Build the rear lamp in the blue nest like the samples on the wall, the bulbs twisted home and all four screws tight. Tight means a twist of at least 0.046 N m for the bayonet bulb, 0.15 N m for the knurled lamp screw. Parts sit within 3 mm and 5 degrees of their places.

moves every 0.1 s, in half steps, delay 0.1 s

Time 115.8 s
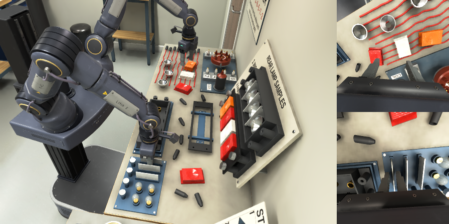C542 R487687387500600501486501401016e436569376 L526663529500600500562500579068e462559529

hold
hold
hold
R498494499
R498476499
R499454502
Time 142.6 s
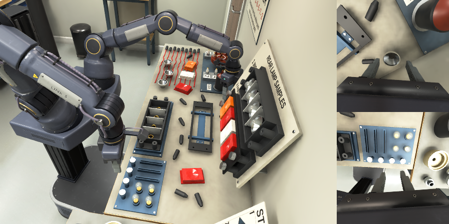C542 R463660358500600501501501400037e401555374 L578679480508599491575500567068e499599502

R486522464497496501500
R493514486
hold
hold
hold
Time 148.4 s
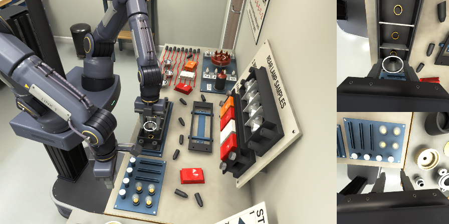C542 R460663351500600500503500400037e402556372 L485675418498599488599500486051e468565481

L499510502
L499510502
L498510503
L498510503
L499508502
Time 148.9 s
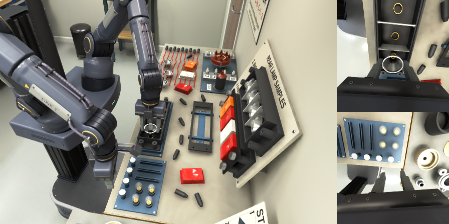C542 R460663351500600500503500400037e402556372 L485678418498599488599500486051e469566480

L501508503
L501510503
L498512503
L498510503
L499508502
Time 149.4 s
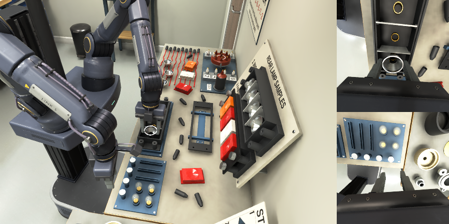C542 R460663351500600500503500400037e402556372 L485681418498599488599500486051e470567478

L499510502
L499510502
L499510502
L499510502
L499510502
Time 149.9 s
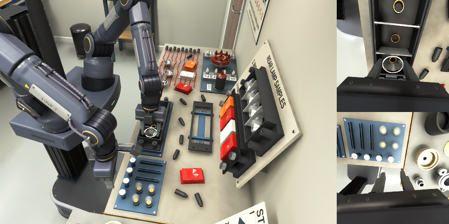C542 R460663351500600500503500400037e402556372 L485684418498599488599500486051e471569477

hold
hold
hold
hold
L499500502500500500510
L499500502500500500506
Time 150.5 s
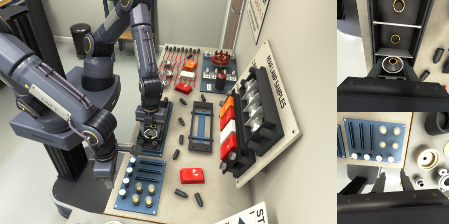C542 R460663351500600500503500400037e402556372 L485685418498599488599500486051e471570476

hold
hold
hold
hold
L498488503
L498462503
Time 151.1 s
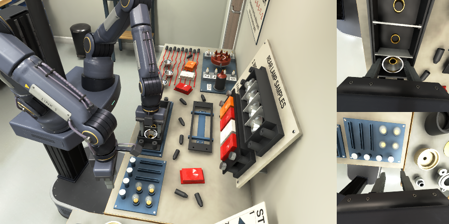C542 R460663351500600500503500400037e402556372 L485685418498599488599500486057e471570476

L500444514500500500510
L505446547
L507458579503500499500
L508478599
L511492610504500501500
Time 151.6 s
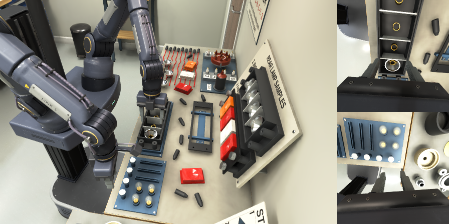C542 R460663351500600500503500400037e402556372 L486673430498599489599500486067e468562488

L511500610504500501500
L510500612506500499500
L508500611
L510500612503500499500
L511500613504500501500
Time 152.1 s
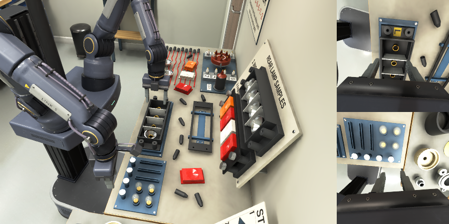C542 R460663351500600500503500400037e402556372 L490673463499600492599500486067e462556512

L511498613506500499500
L510498612506500499500
L509500609
L511500610504500501500
L510502612506500499500
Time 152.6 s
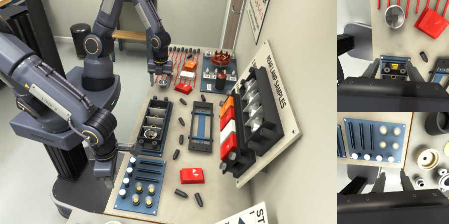C542 R461663351500600500503500400037e402556372 L493673494499600496599501486067e454554527

L508506606
L508516597504500498500
L506530567506500499500
L504532534
L500520514
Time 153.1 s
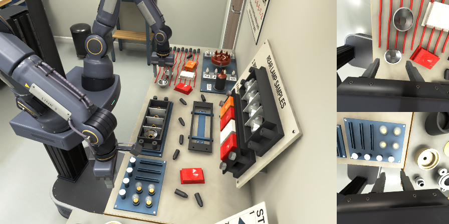C542 R460663351500600500503500400037e402556372 L495678515500600499599500485067e452555532

hold
hold
hold
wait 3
L501500498
hold
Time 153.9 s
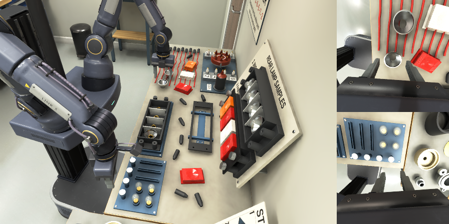C542 R461663351500600500503500400037e402556372 L495680516500600500599500486067e455556532

hold
L497498501
hold
L496512499
L495528497e527510484
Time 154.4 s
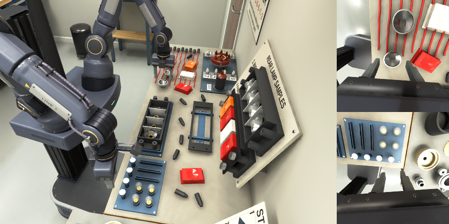C542 R461663351500600500503500400037e402556372 L496680516500600500599500486067e455556532

L497534498e535512483
L498532499e534514489
L499522502501500498500e522510496
hold
hold
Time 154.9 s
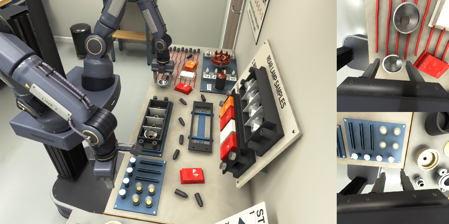C542 R461663351500600500503500400037e402556372 L495688515500600500599500485067e462559529

L497498501500500500460
L498498499500500500460
L498498499500500500460
L499498502500500500460
L499500502500500500490
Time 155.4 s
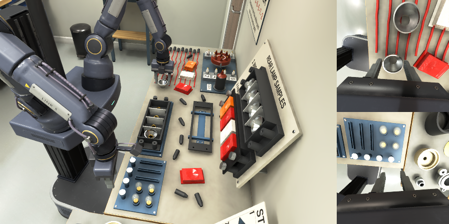C542 R461663351500600500503500400037e402556372 L495688515500600500599500486052e462559529

L499500502500500500490
L498498499500500500490
L498478499
L498452499
L497434491
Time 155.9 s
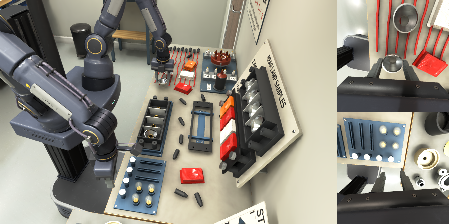C542 R461663351500600500503500400037e402556372 L495685515500600500599500486052e461558529

L497428476
L495440446
L491460417
L489478401
L488492396
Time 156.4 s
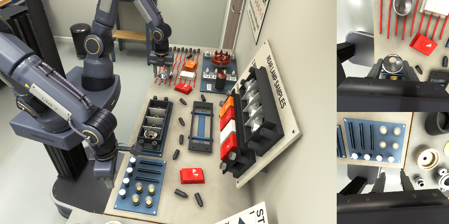C542 R461663351500600500503500400037e402556372 L494670501500600501599500486052e449553529

L489498394
L488498396
L488498396
L488500396
L489500394
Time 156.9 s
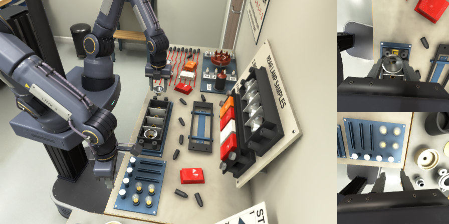C542 R461663351500600500503500400037e402556372 L491669471500600501599500486052e457554517

L489500397
L489500397
L488500398
L488508406
L491520420
